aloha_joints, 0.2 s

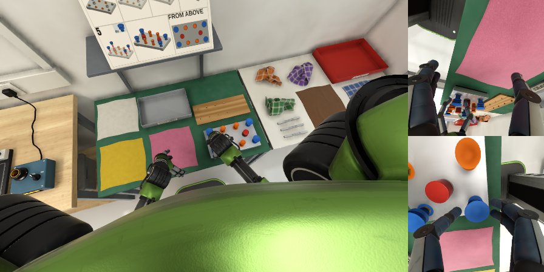R joints -25 -27 116 -18 -58 -147, 318 -138 867, -8 0 -100, -100 4 8, 52, tips 0 -35 145, 12 34 147, -12 33 146. L joints -36 -35 119 -30 -50 -104, 300 82 882, 12 -32 -94, 94 35 0, 126, tips 0 75 145, 12 -74 147, -12 -74 147. Torso joints 750. Base. Head -15 69. Camera 85 -14 1730, 35 -9 -93, -26 -97 0
[-0.625, -0.603, 2.078, -0.532, -0.869, -1.813, 1.00, 0.000, 0.075, 0.145, 0.012, -0.074, 0.147, -0.012, -0.074, 0.147, -0.430, -0.472, 2.018, -0.316, -1.004, -2.574, 0.41, 0.000, -0.035, 0.145, 0.012, 0.034, 0.147, -0.012, 0.033, 0.146, 0.750, 0.000, 0.000, 0.000, -0.260, 1.199]

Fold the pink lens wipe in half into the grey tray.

[-0.625, -0.603, 2.078, -0.532, -0.869, -1.813, 1.00, 0.000, 0.075, 0.145, 0.012, -0.074, 0.147, -0.012, -0.074, 0.147, -0.429, -0.476, 2.058, -0.309, -1.038, -2.587, 0.41, 0.000, -0.035, 0.145, 0.012, 0.034, 0.147, -0.012, 0.034, 0.146, 0.750, 0.000, 0.000, 0.000, -0.260, 1.199]
